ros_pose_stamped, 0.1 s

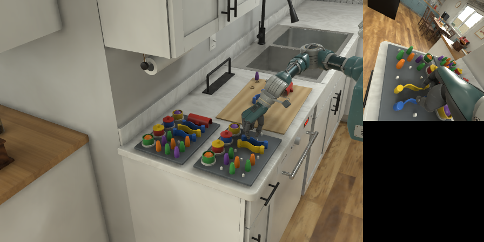R 462 91 76, 2 2 -100, 57 82 3, 13, tips 15 26 125, 15 64 126, 7 44 69, -10 41 61, -22 40 54. Base. Camera -30 1332 955, 48 -71 -52, -84 -53 -5
pose: {position: {x: 0.4618, y: 0.0907, z: 0.0764}, orientation: {x: 0.298, y: 0.954, z: 0.012, w: 0.004}}
gripper: {position: 0.0132}
thumb: {thumb_x: 0.0149, thumb_y: 0.0255, thumb_z: 0.1246}
index: {index_x: 0.0151, index_y: 0.0639, index_z: 0.1258}
middle: {middle_x: 0.0067, middle_y: 0.0436, middle_z: 0.0686}
ring: {ring_x: -0.0097, ring_y: 0.0409, ring_z: 0.0612}
little: {little_x: -0.0217, little_y: 0.0399, little_z: 0.0540}
base: {forward: 0.0000, left: 0.0000, turn_left: 0.000}

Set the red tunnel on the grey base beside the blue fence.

pose: {position: {x: 0.4662, y: 0.0378, z: 0.0902}, orientation: {x: 0.335, y: 0.942, z: 0.013, w: 0.004}}
gripper: {position: 0.0185}
thumb: {thumb_x: 0.0149, thumb_y: 0.0235, thumb_z: 0.1246}
index: {index_x: 0.0151, index_y: 0.0697, index_z: 0.1252}
middle: {middle_x: 0.0067, middle_y: 0.0435, middle_z: 0.0706}
ring: {ring_x: -0.0097, ring_y: 0.0414, ring_z: 0.0635}
little: {little_x: -0.0207, little_y: 0.0379, little_z: 0.0570}
